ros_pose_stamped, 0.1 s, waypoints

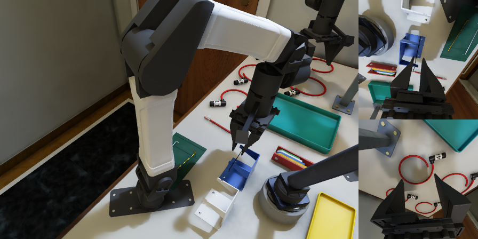R 398 -297 915, -6 -1 -100, -2 100 -1, 75. L 104 84 894, -7 6 -100, 71 70 -1, 20. Camera -213 281 1331, 70 -12 -70, -15 -99 1
right_pose: {position: {x: 0.3982, y: -0.2970, z: 0.9155}, orientation: {x: 0.011, y: -0.999, z: 0.006, w: 0.031}}
right_gripper: {position: 0.0750}
left_pose: {position: {x: 0.1038, y: 0.0837, z: 0.8939}, orientation: {x: -0.385, y: -0.922, z: -0.015, w: 0.043}}
left_gripper: {position: 0.0203}

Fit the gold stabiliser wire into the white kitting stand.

left_pose: {position: {x: 0.1168, y: 0.1127, z: 0.9055}, orientation: {x: -0.399, y: -0.913, z: -0.037, w: 0.080}}
